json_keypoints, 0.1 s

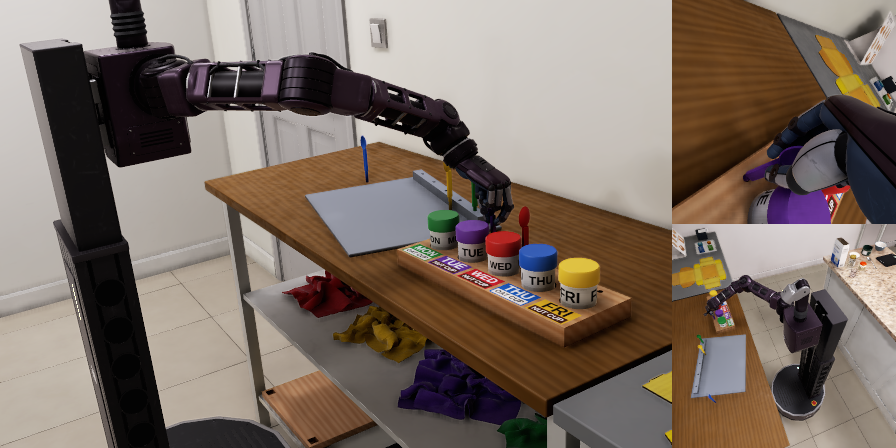R 517 -535 93, -4 -5 -100, 44 -90 3, 5, tips 12 31 105, 20 48 105, 6 49 105, -8 34 52, -18 33 48. Base. Camera -276 -1503 549, 42 84 -34, 88 -47 -9
{"arm": {"points": [521.8, -528.5, 212.5, 511.9, -523.3, 92.4, 523.1, -545.9, 93.1], "thumb": [12.2, 30.8, 104.8], "index": [20.1, 47.9, 105.3], "middle": [5.7, 49.3, 105.2], "ring": [-8.2, 34.4, 52.0], "little": [-17.8, 33.1, 47.6]}, "base": [0.0, 0.0, 0.000]}

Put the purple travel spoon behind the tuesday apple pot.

{"arm": {"points": [521.8, -528.6, 212.6, 507.5, -514.5, 92.2, 527.4, -554.8, 93.5], "thumb": [12.2, 17.8, 104.8], "index": [20.1, 59.9, 105.3], "middle": [5.7, 61.3, 105.2], "ring": [-8.2, 34.4, 53.0], "little": [-17.6, 33.1, 48.2]}, "base": [0.0, -0.2, 0.000]}
